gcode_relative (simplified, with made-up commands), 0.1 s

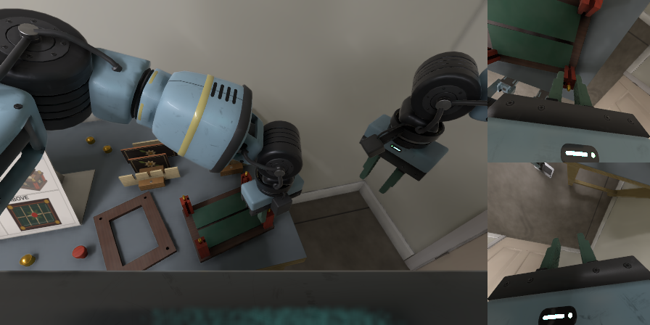R 373 -264 156, 0 1 -100, 78 62 0, 34. L 348 -54 61, 0 1 -100, 44 -90 0, 20. Base. Head 0 50. Camera 94 0 540, 64 0 -76, 0 -100 0

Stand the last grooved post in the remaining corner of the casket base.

T2 G91 G1 X-0.5 Y0.1 Z-0.7 A0.0 B0.0 C0.0 S0.0
